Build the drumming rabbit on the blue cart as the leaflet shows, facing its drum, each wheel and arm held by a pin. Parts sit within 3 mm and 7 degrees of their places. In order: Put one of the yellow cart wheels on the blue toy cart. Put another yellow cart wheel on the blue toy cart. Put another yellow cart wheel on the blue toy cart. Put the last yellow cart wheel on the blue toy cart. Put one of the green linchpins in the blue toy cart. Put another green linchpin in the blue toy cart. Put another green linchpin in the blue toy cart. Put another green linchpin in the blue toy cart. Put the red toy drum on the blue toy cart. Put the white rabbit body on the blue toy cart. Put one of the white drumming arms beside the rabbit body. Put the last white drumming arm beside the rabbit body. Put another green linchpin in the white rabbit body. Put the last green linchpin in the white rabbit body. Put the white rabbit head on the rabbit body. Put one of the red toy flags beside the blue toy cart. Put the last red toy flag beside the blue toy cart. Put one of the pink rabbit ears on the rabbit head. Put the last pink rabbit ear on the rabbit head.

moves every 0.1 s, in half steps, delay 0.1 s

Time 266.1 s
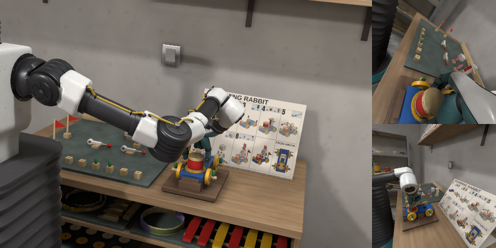C519 R524643590500600500420500560066t515506625i524588625m506587625r490540565l479540559e500597513

R487438525500508500500
R477442551500518500500
R466452577500530500500
R459468596500536500500
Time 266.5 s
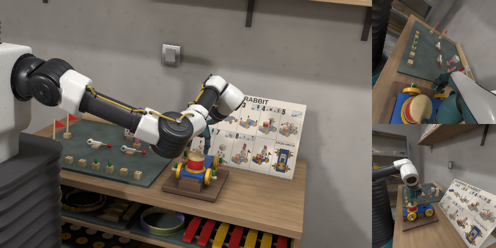C519 R522632596500600500425500566066t515507625i524587625m506587625r490540566l479539560e499599519

R457484603500540500500
R456496605500540500500
R454502605500540500500
R454504605501540498500
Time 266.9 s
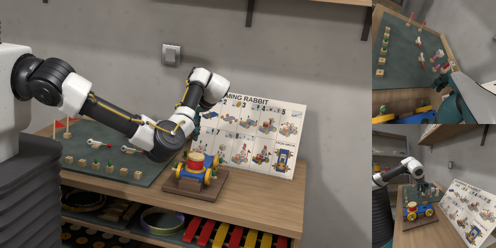C519 R514630616500600499445500583066t515507625i524587625m506587625r490541566l479539560e492612536

R454504605501540498500
R456504605501540498500
R456504605501540498500
R457504603501540498500
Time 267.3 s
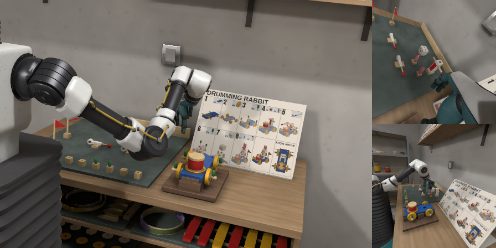C519 R505631637499600499469500595066t515507625i524587625m506587625r490541566l479539560e477620558

R455504601501540498500
R455506603501540498500
R457508603501540498500
R457514602499540497500
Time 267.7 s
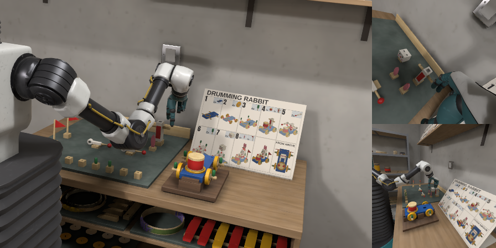C519 R497632658499600500496500600066t515507625i524587625m506587625r490541566l479539560e461618576

R457524602499540497500
R462530588501534498500
R471530570501528498500
R480522544501518498500
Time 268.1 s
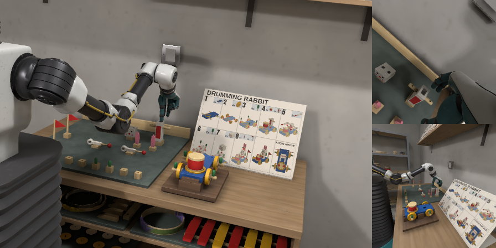C519 R489637677498600499521501598066t515507625i524587625m506587625r490541566l479539560e448611588

R489512519
hold
hold
R499498497501500498500
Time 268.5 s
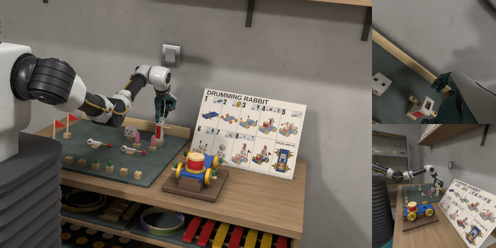C519 R488639681499600499526501597066t515507625i524587625m506587625r490541566l479539560e446609589

hold
hold
R499512497t500504500i500495500m500495500
R499526496501502498500
